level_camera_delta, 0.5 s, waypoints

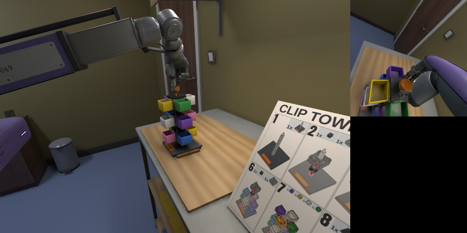R -11 121 668, 0 100 0, 13 0 99, 26, tips 16 26 123, 24 66 123, 6 67 124, -9 31 78, -18 32 70. Base. Camera 395, -3 34 94, 100 10 0

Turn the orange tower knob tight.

R500501500500509501484t500515495i499494498m500492497r500499495l501499496 B500500500
